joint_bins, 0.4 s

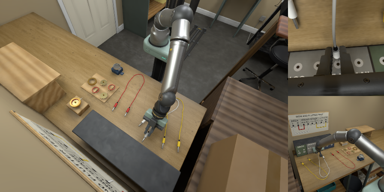R joints -40 54 -15 75 -19 23 49, 707 331 60, 58 0 -82, 0 100 0, 12. Torso joints 504. Base. Camera 895 378 742, -45 -24 -86, -55 83 6

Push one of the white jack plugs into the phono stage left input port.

136 136 134 110 130 136 121 0 128 128 128 128
